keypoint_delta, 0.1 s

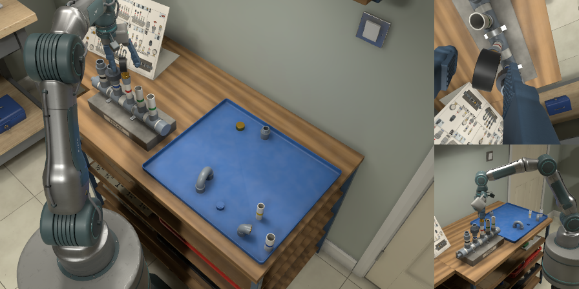R -327 938 1094, 1 100 0, -99 1 -15, 63. Base. Camera 1209, 1 78 63, 100 -1 0

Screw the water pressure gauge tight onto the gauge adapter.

R512501501468499494533499504 B500500500
